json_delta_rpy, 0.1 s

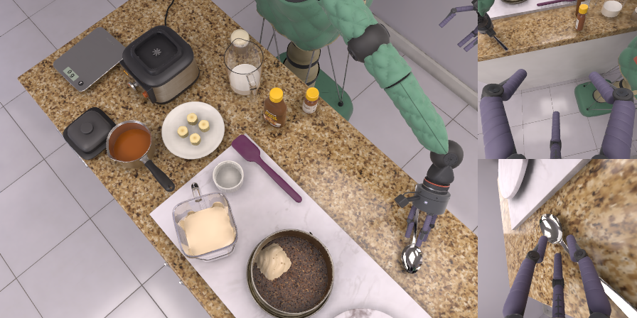R 813 -424 41, 43 -64 -64, -90 -22 -38, 37. L 507 20 198, -13 -77 -62, -94 -10 32, 102. Camera 685 -893 1223, -30 21 -93, 67 74 -5

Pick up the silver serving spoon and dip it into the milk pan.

{"right": {"position": {"x": -0.3, "y": 0.1, "z": -2.5}}}
